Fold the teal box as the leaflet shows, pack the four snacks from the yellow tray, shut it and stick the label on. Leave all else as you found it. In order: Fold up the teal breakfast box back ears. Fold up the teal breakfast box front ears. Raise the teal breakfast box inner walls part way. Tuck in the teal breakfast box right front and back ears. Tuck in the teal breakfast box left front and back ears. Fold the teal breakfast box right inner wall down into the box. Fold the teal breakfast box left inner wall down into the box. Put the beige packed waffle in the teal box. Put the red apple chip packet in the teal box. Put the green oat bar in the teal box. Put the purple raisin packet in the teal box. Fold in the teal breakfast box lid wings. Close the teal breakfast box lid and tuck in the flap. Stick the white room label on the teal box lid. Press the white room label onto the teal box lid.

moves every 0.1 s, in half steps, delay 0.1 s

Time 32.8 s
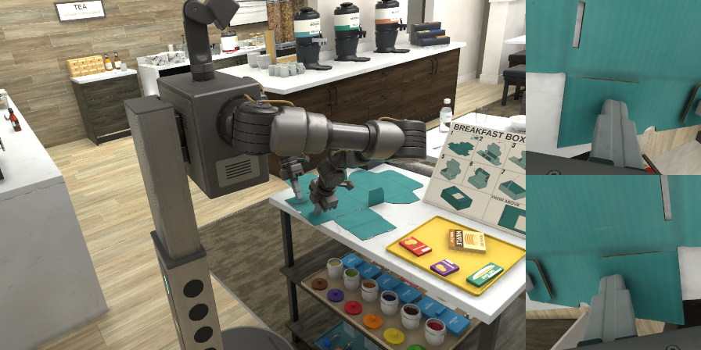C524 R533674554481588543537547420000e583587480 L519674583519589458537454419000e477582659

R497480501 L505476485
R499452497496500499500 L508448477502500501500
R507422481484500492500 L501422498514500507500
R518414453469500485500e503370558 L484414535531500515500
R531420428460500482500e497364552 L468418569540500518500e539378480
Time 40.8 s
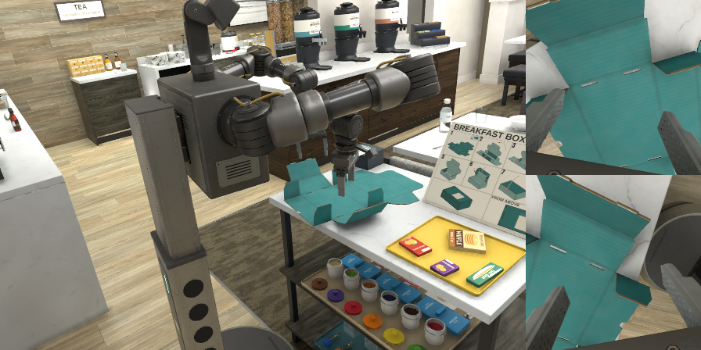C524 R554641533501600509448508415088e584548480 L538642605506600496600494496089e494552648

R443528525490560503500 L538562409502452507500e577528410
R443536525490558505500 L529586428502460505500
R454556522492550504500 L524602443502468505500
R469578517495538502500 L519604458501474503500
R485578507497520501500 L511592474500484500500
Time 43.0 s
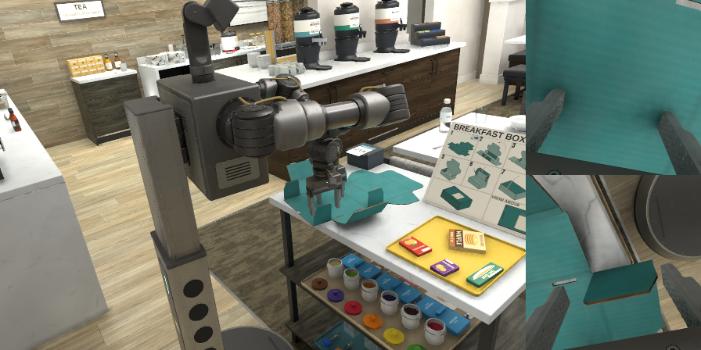C524 R539666540500600500409500459088e578569504 L548677580500600500591500542089e515577621

R518490508
R525478513
R535472516
R542472519e507466492
R550476521e505466491
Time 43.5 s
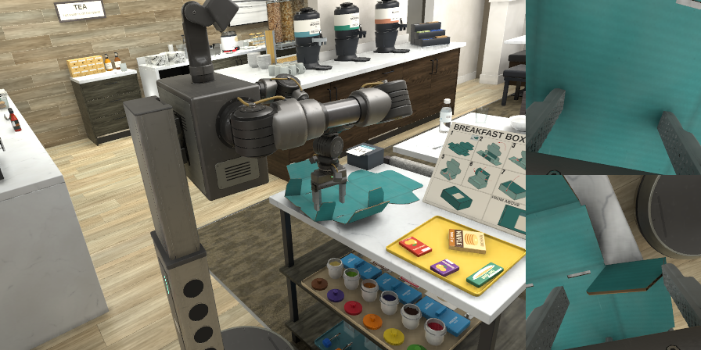C524 R543661543499600499409499459090e579566502 L548676580500600500591500542088e515577621

R557484524
R561494525
R565502527
R561512525502500494489
R550520519
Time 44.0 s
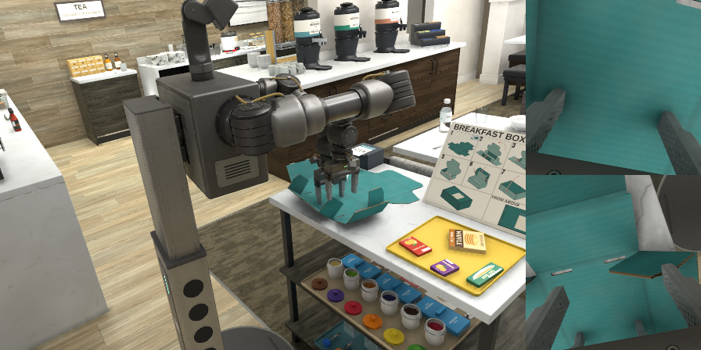C524 R555656548497600499409497459089e580560500 L548677580500600500591500542088e515577620

R537526515502500494479
R519526507
R508522503
R501518498
R499518497501500496500
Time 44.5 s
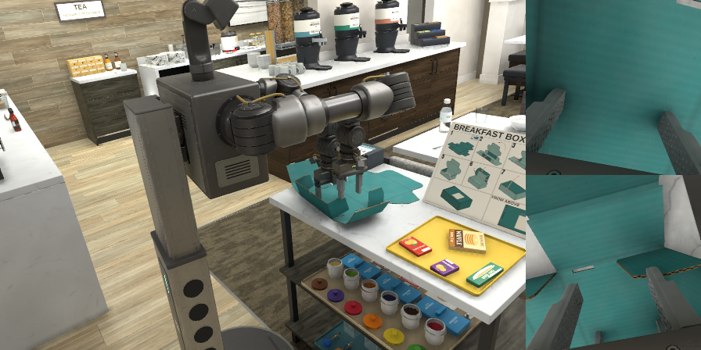C524 R561658551499600499409498459062e580561500 L548677580500600500591500542088e515577620

hold
R501518498
R501514498501500498460
R504498501501500498460
R513478505502500494460
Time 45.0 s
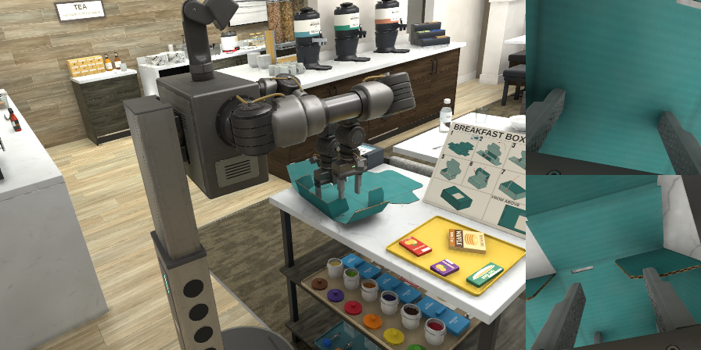C524 R561658551498600499409498459049e580561500 L548677580500600500591500542088e515577620

R544466519507500486470
R573468534510500478500e497466501
R593482543512500472500e496478507
R601496545513500469500e494490513
R605502547513500469500
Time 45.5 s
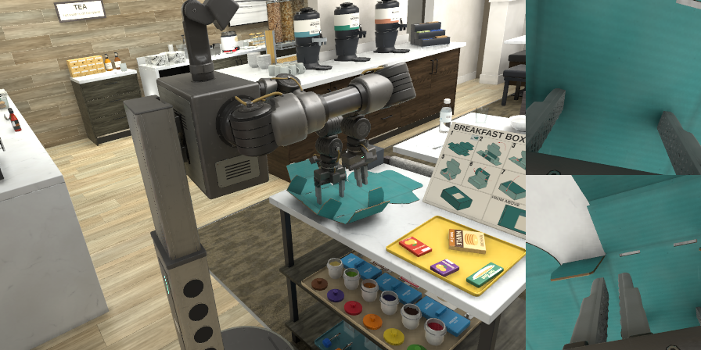C524 R576651557515599507410516460012e579555500 L548677580500600500591500542088e515577621

R605504547515500469500
R592522540514500471500
R576540532511500474500
R544552519
R518550508
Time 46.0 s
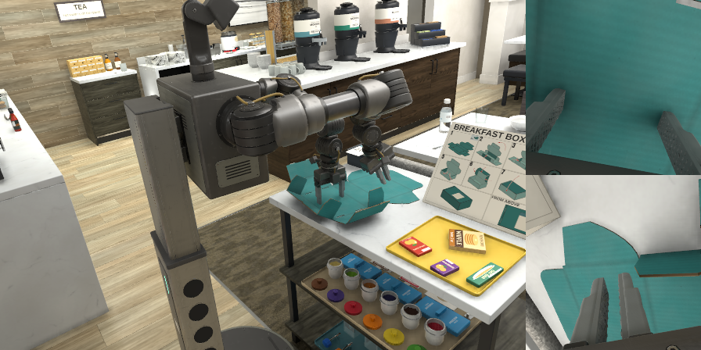C524 R598656567538591516417541463012e578560504 L548677580500600500591500542088e515577621

R492536497503500499500e501516503
R482514492e503500497
R476492490
R472482488
R462478483
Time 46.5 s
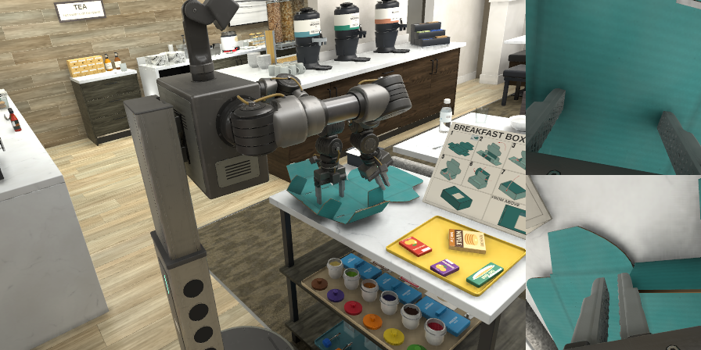C524 R595660566539590518417543464011e578563504 L548677580500600500591500542088e515577621

R454476480
R447482475
R441490473
R441500473
R445510477e495496509
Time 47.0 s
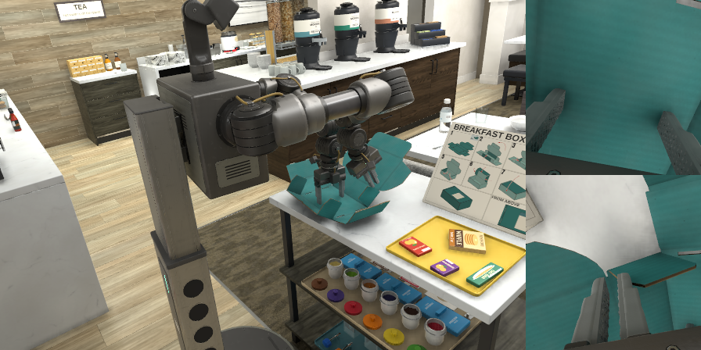C524 R584654561540590518418544464011e579559502 L548677580500600500591500542088e515577621

R448518478
R454522480
R463524483
R475524487
R482522492
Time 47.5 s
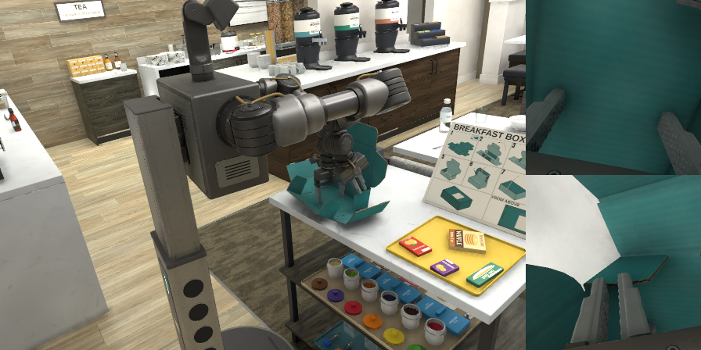C524 R572657556539590518417543464012e577560505 L548677580500600500591500542088e515577621

R489518494
R495514496
hold
hold
R504508501
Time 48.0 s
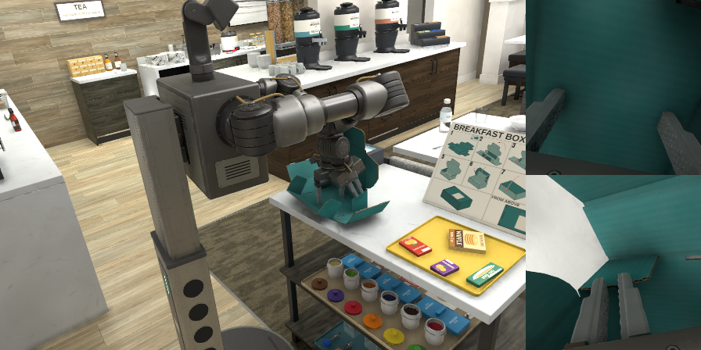C524 R570659555539590518417543463012e577562506 L548677580500600500591500542088e515577621

L498512499500500500460
L497494501500500500460
L495470502500502500460
L494430506500502500462
L489404509
L480396516
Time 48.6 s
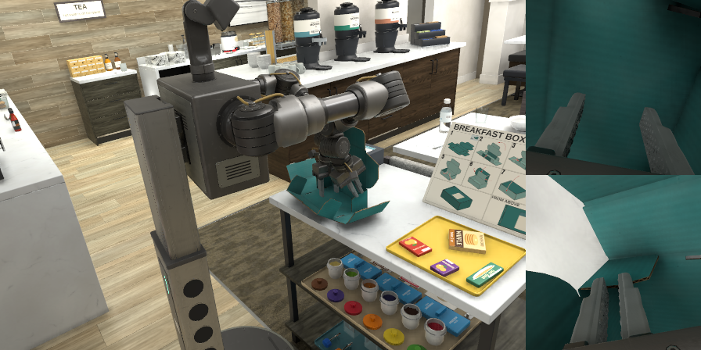C524 R570659555539591518417542463012e577561506 L547667581500600500591500541049e515572623

L467408522e479412537
L445438538e467426546
L425468552e453458562
L410494560
L417500558
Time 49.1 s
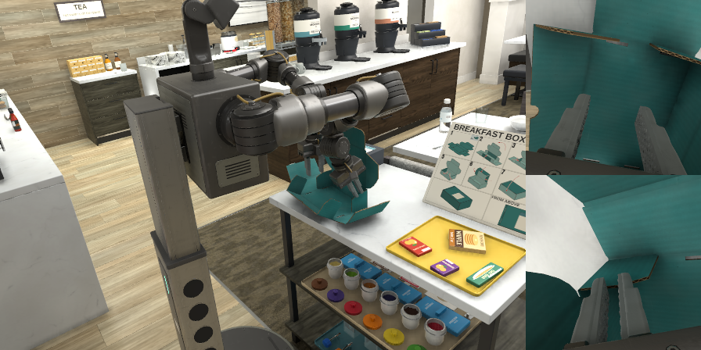C524 R570659555539590518417543463012e577561506 L533650589500600500591500541044e507555634

L437510542
L467514522
L489512507
hold
hold
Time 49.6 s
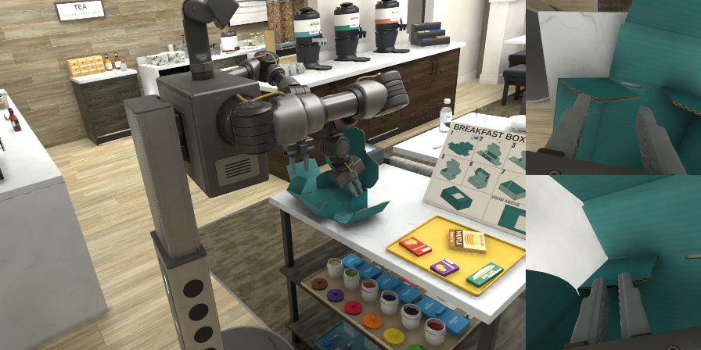C524 R570659555539591518417542463012e577561506 L522652597500600500591500541044e498557645

hold
hold
hold
L504502501
hold
L504502501
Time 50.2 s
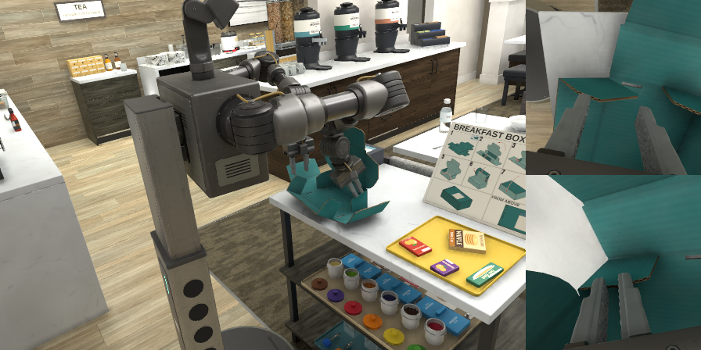C524 R570659555539591518417542463012e577561506 L522652597500600500591500541044e498557645

hold
hold
hold
L502512501
L502524501
L504524501
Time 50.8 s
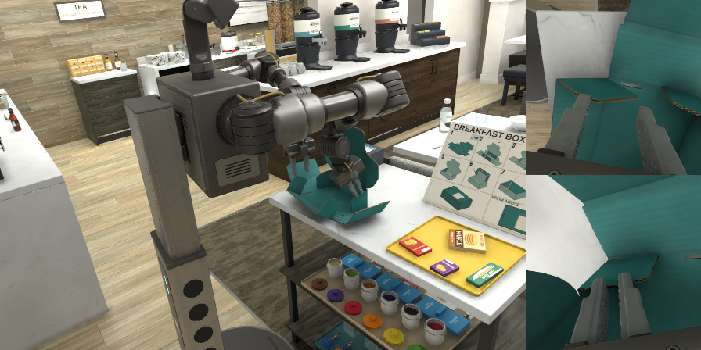C524 R570659555539591518417543463012e577561506 L522654597500600500591500541044e498557645

L506514502
L511508506
L518508508500500500483
L524508510
L524510510
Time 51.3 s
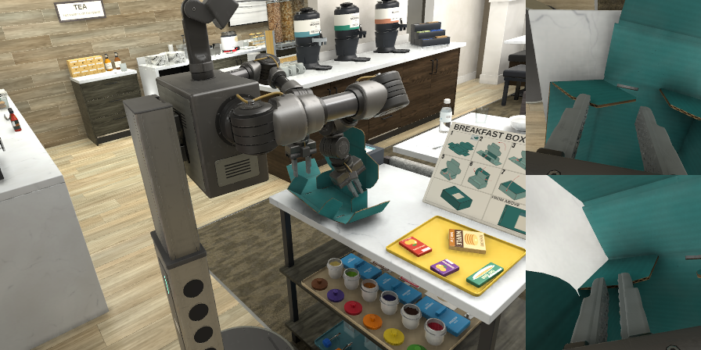C524 R570659555539590518417543463012e577561506 L524655598499600500591501541044e498559645

L527512514
L531516515
L535518516
L533518516
L531520515
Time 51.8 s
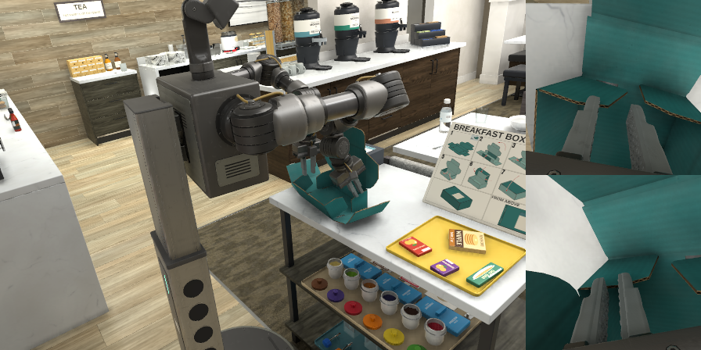C524 R570659555539590518417543463012e577561506 L532657601499600500591501541027e499560644

L529522514
L525522513e507508492
L520520509
L513518506
L509516505
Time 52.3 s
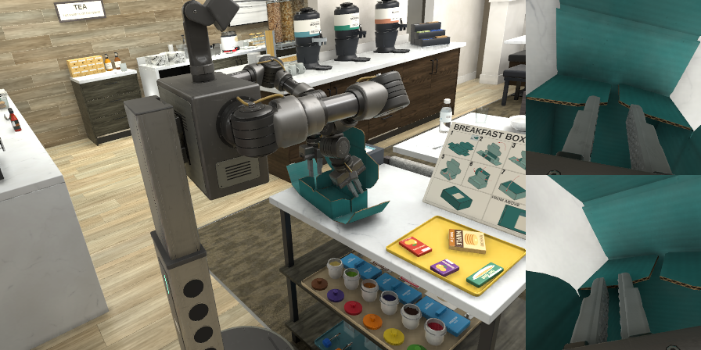C524 R570659555539590518417543463012e577562506 L538660604499600500591501541027e501562642

hold
hold
R502480501
R500456494497494501513
R500448470492472504500
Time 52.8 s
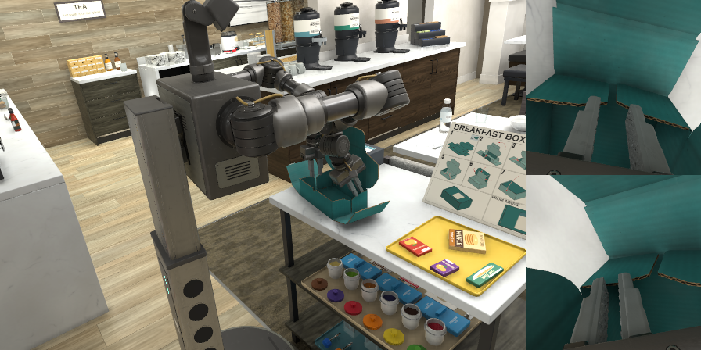C524 R569656555539590518417543463012e577561506 L538660604499600500591501541026e501562642

R502458439485444506528e533452412
R508466420485428506500
R513472413485420506500 L503512503500498500500
R519484414489418507500
R529492415494418506500
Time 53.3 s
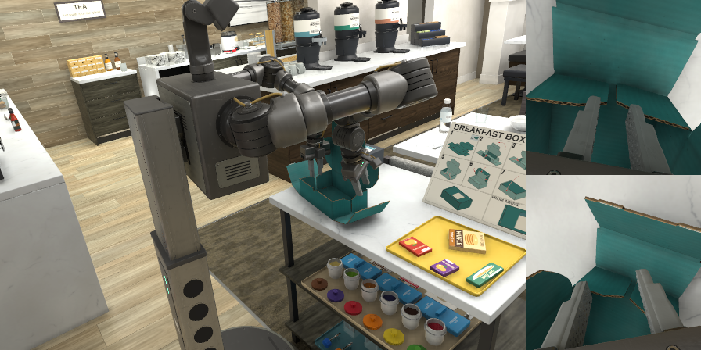C524 R570646537524594525448534421044e585550482 L538660604500600500591500541026e501562642

R538500414498418506500e501516318
R541506413500416506492e486514343
R537520422502416505500e481516377
R531538441504420506500
R512572485509440505500
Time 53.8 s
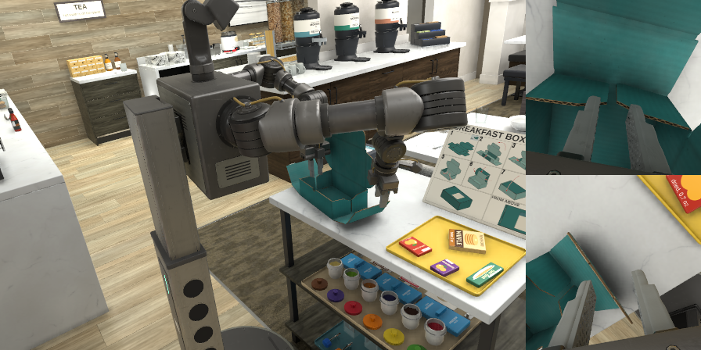C524 R579648516498595532512532406036e584553441 L538660604500600500591500541026e501562642

R494600530511460506500
R483606549509474505500
R483586549508484503500
R483540543506492500500
R484494541508500496500e504502525
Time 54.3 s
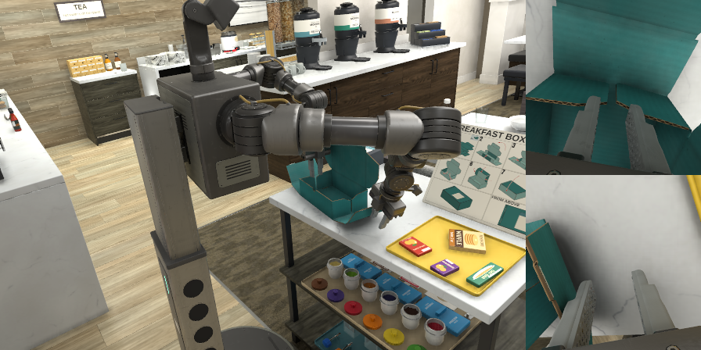C524 R577670522483592537537540416036e586569445 L538660604500600500591500541026e501562642

R484460547511506491500
R480450552518510485500
R478454558523512483500
R478460564524514481500
R477472568517514481500
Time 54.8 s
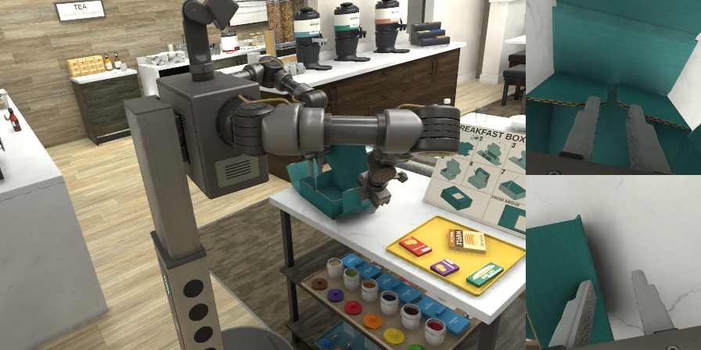C524 R572660534497587550536548420036e586569446 L538660604500600500591500541026e501562642

R476480570513514479500
R473494571509514480500e508518575
R473506571508512482500e502524587
R480512559506510483500e499520582
R492514542500508483500e495512576
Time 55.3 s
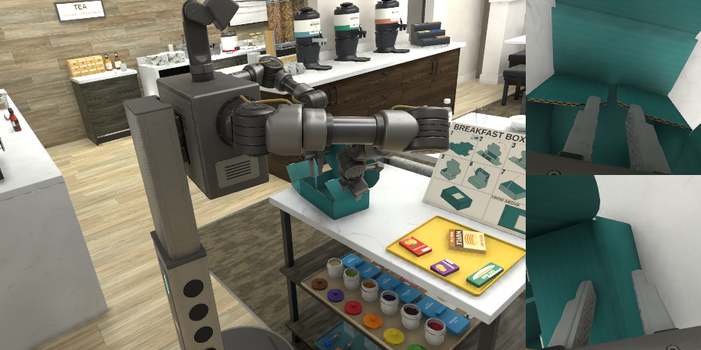C524 R565657552518579558535550421036e587573461 L538660604500600500591500541026e501562642

R500522525481506476500
R507532517462506468500
R513538511453504465500
R519542507452504467500
R520542498459504473500
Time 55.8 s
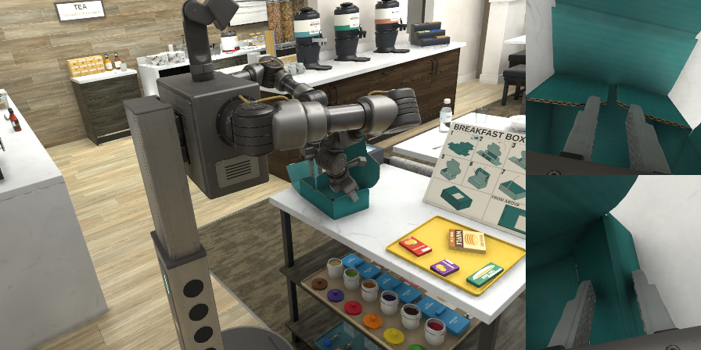C524 R564662557540583539541522411036e582570495 L538660604500600500591500541026e501562642

R517540493468502483490
R515532488480502491490
R513520486491502497464
R511508487
hold
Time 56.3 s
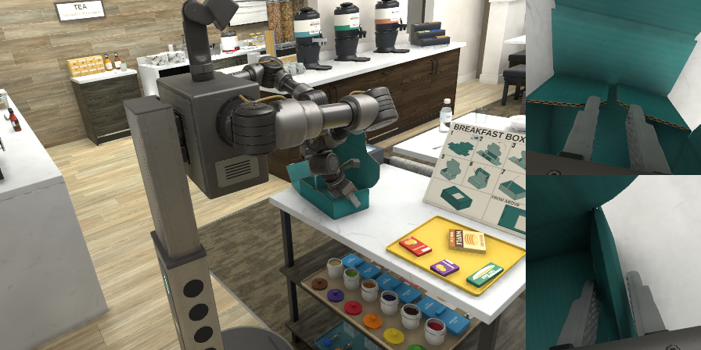C524 R567669556550584523541501409023e573573513 L538660604500600500591500541026e501562642

R509500493
R507496498 L502514501
R506492500
R506492500
hold
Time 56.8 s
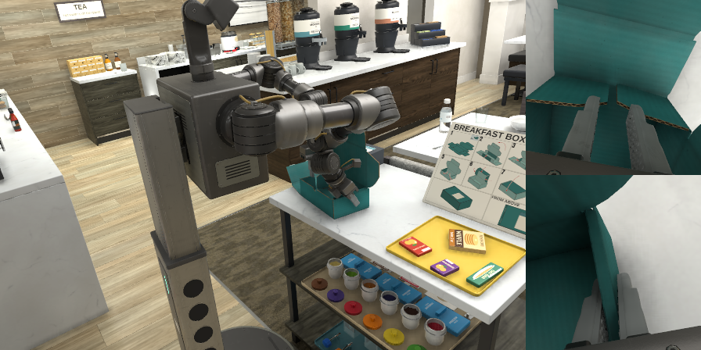C524 R567668555549584522541500409010e573572512 L538660604500600500591500541027e501562642

hold
hold
hold
R504510499502502501508 L500486500
R504520499e497508501 L496460505500506500497
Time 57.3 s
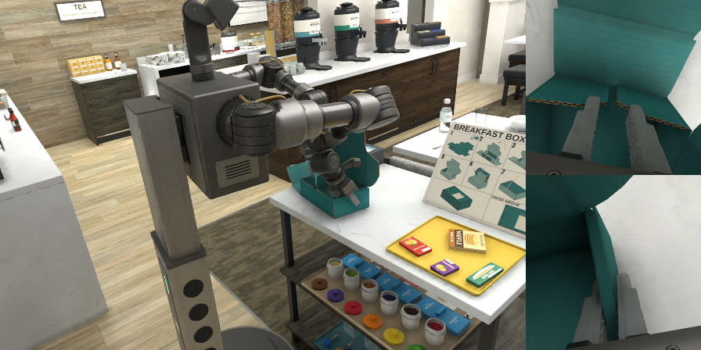C524 R567668555549584522542499409009e573572512 L538660604500600500591500541026e501562642

R505524498499502497500e495512509 L486448529499530497500
R501522496493500496508 L472454552499554496517
R501524496 L469470559498558495500
R503526499495500496500 L478480552497550497500
R503526499 L485484543497544497500
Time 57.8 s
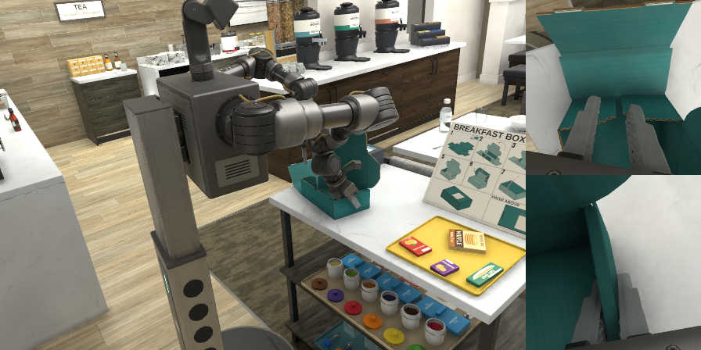C524 R568671554549585520541498409011e573573512 L533650613503600498600497509033e493553650

R504526499498502493500 L486484542498542495500
R505526498497502490500 L485490543498540493500
R504528499 L484496545496540492500e452490528
R504528499 L486500546494540492500
R504530499499502489510 L488500547494540492500
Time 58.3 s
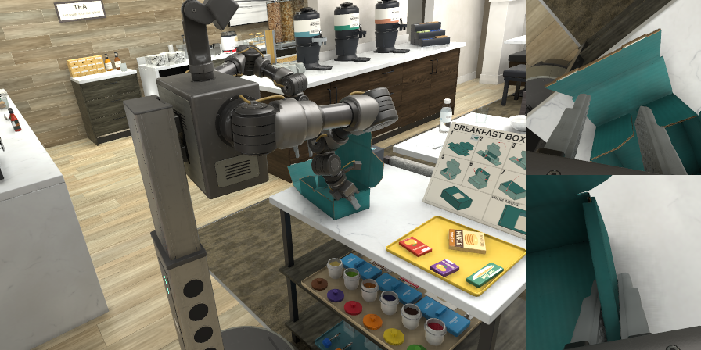C524 R567672554548586518542496409011e572573513 L528647624507600494596492472044e480550658

R504530499499502489503 L487500549494540492500
R504532499 L488502547493540491500
L486504546493540491500
R506534500 L486506548493542489497
R506534500 L486518554490554486500
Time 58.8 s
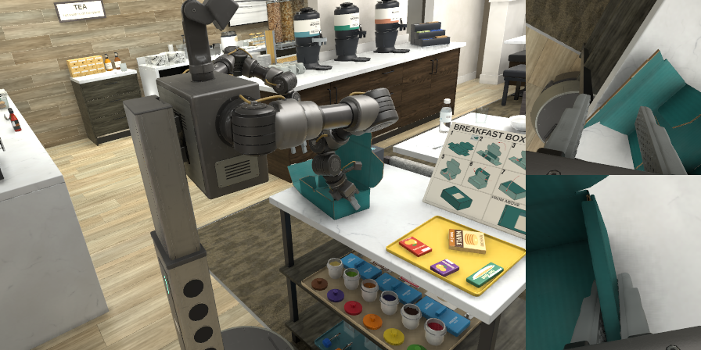C524 R567672554547587518542496409011e573574512 L524647635512598485579482441044e466551665

R506536500 L486536552486566480500
L502570518483556481497e489544507
R508532501 L521596476484538484500e524560498
R508522501507502486500 L528596457489524490500e539564490
R508512501509504486500 L524576460492514493500e531556490
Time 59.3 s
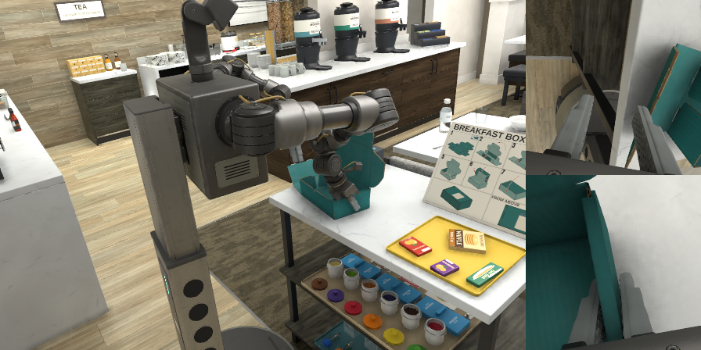C524 R567673554545588517543496410014e573574512 L524662639516593467543464418038e461560668

R508506501511504487500 L517548474494508494500e520534492
R508502501511504487500 L509526486
R508504501508502488500 L504510493499502497497
hold
R504510499
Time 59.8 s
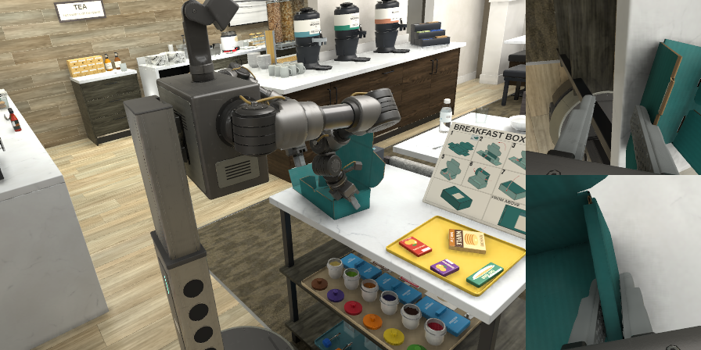C524 R567671555547585522541500409014e574574511 L527670635518591463537459417035e465568666

R505510498 L502508494
hold
hold
L501508496
L501500498
L500488500
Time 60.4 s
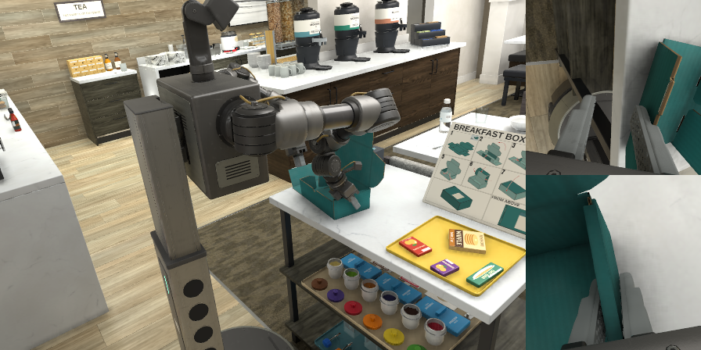C524 R567671555548585522541500409014e573574511 L527670635518591462537458417035e465568666

R503510499 L499476502
L498472506
L494478513
L491490520
L492498518
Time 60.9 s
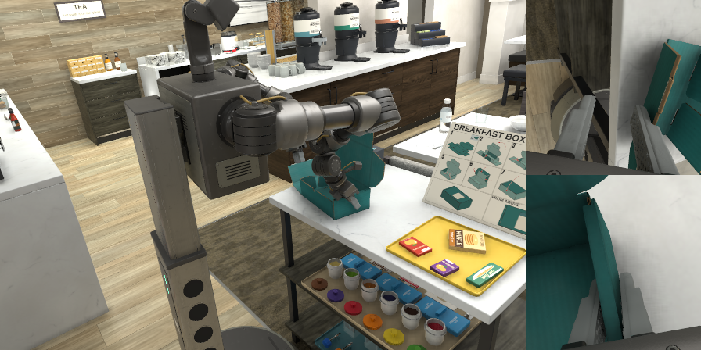C524 R567671555548585522541500409014e573574511 L526665636517591463537459417035e463565667

L496502511
hold
hold
hold
L501514504
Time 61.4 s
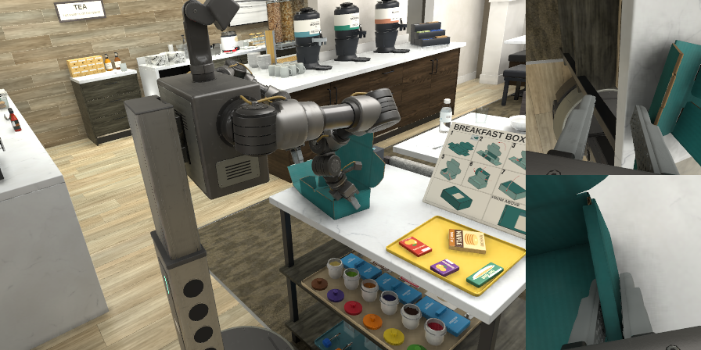C524 R567671555548585522541500409014e573574511 L525665639517591463537459417035e462565668

L500526506
L504530501
L511526493500498500500
L517516481
L517506468
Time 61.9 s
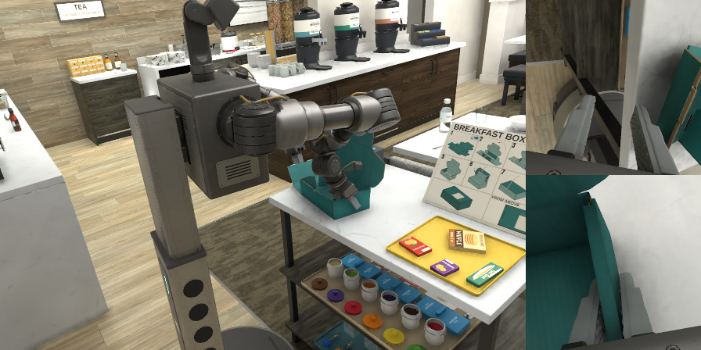C524 R567671555548585522541500409014e573574511 L525670639517591463538459417035e463568667

L519494462
L517484462499498496500
L521466458499494485500
L525450453498490476500
L530446445499486472500
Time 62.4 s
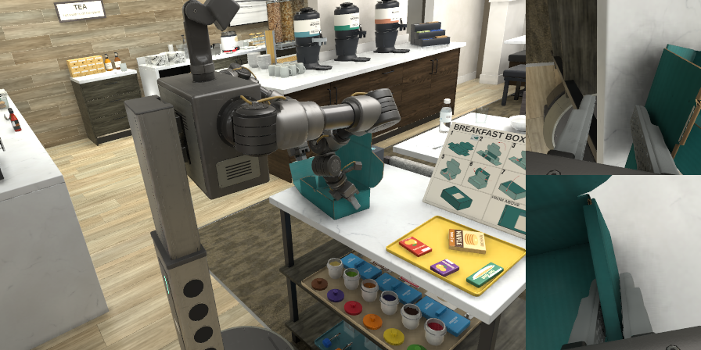C524 R567671555548585522541500409014e573574511 L530668630522590463538457418035e465568666

L532452437500486470500
L534466433503486472500
L534478433507486475500
L534492431509486480500
L535502430508488482500
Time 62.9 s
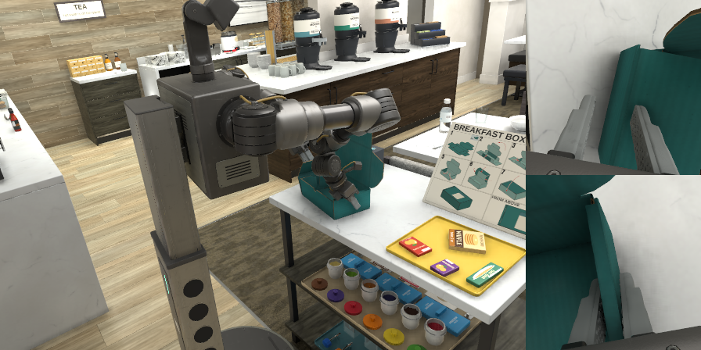C524 R567671555548585522541500409014e573574511 L538657615548582470536450421035e460570668

L530510443509492486500
L523512464512494489500
L520522479528494497500e576500465
L515530494547494506500
L516538503557496511500
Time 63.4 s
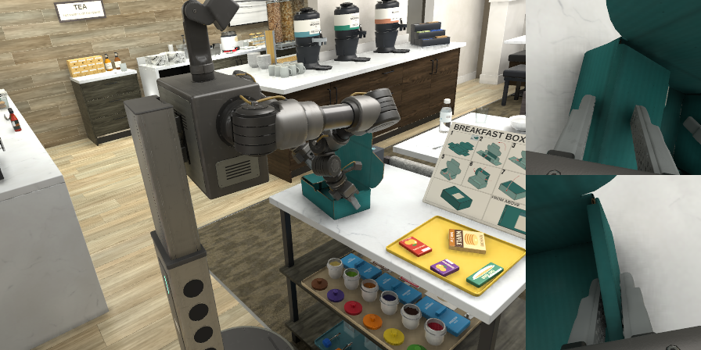C524 R567671555548585521541500409015e573574511 L544658603559579485538456418035e472575662

L514544507555498513500
L513544513546498514500
L507542515533498514465
L500532519520498509500
L495518520
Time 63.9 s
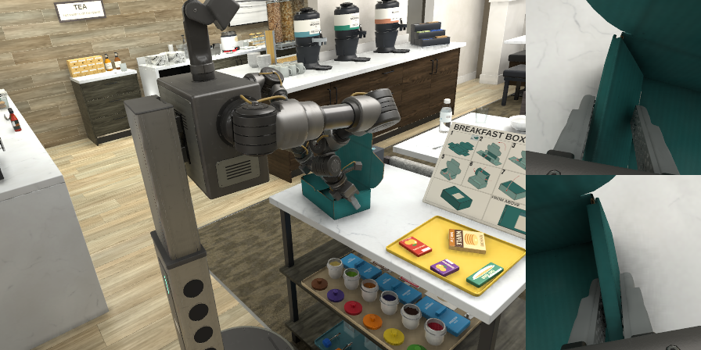C524 R567671554548585521541500409014e573574511 L547667604551584520542496409035e501573642

L495508515
L499504510
L501500504
L501496503
R504510499 L503492503
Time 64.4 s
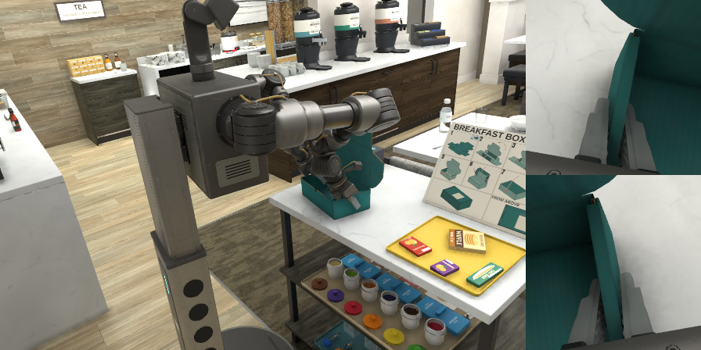C524 R567671555548585522541500409015e573574511 L546669606550584522541499409010e501574642

L503492503
L503494503
hold
hold
hold
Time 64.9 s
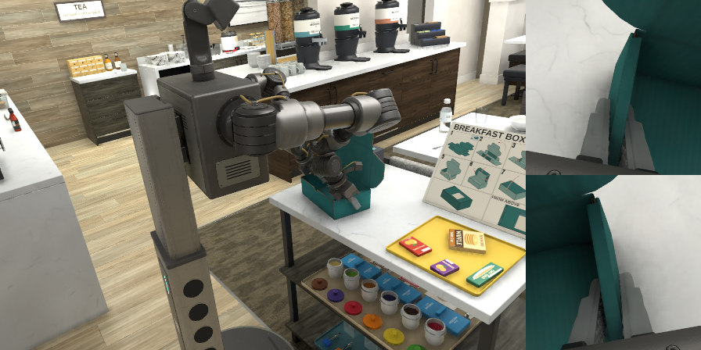C524 R567671554548585522541500409014e573574511 L546668606549584524541501409008e502573641

hold
hold
L501510503498498499508
L501520503
L501526503500498500500
